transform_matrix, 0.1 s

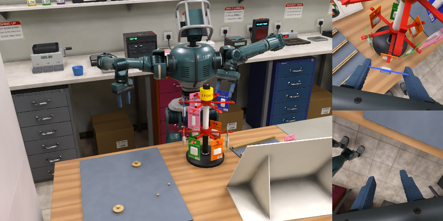R 378 -422 248, -1 1 -100, 70 -72 -1, 46. L 455 84 294, 41 -32 -85, -63 -77 -1, 62. Base. Camera 1918 -321 907, -90 7 -42, 9 100 -3
right matrix: 0.715 0.699 -0.008 0.378 0.699 -0.715 0.007 -0.422 -0.001 -0.011 -1.000 0.248; gripper: 0.046
left matrix: 0.655 -0.635 0.410 0.455 -0.548 -0.773 -0.320 0.084 0.520 -0.015 -0.854 0.294; gripper: 0.062
base: 0.000 0.000 0.000

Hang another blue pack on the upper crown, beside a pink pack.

right matrix: 0.715 0.699 -0.008 0.379 0.699 -0.715 0.007 -0.423 -0.001 -0.011 -1.000 0.248
left matrix: 0.637 -0.660 0.398 0.447 -0.569 -0.751 -0.334 0.079 0.519 -0.014 -0.854 0.297; gripper: 0.061
